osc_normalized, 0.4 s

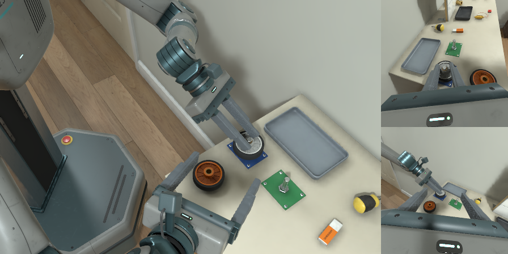R 603 -271 1008, 29 88 -37, 95 -31 1, 109. L 648 -79 852, 71 -29 -64, -37 -93 1, 32. Camera 614 -619 1619, -12 58 -81, 98 18 -1

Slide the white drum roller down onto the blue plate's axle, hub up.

[0.000, 0.000, 0.000, 0.000, 0.000, 0.000, -0.70, -0.013, 0.005, 0.141, 0.000, 0.000, 0.000, 0.50]
